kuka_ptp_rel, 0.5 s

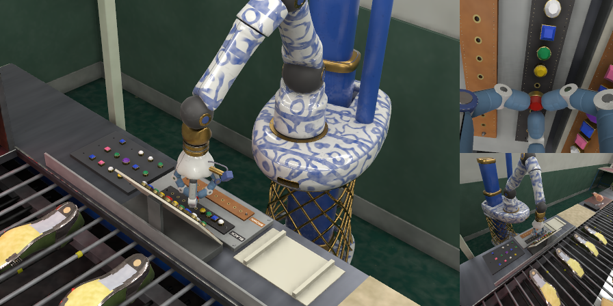R joints -5 27 -26 119 15 37 8, 431 -129 34, -1 -4 -100, 78 -63 2, 14, tips 0 -16 132, 13 7 132, -13 7 133. Torso joints 464. Base. Camera 1563 471 1068, -75 -34 -57, -42 91 2

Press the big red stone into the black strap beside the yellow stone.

PTP_REL {A1 0.10, A2 0.94, A3 0.58, A4 -0.27, A5 0.50, A6 -0.28, A7 0.11}
GRIP(0.3)
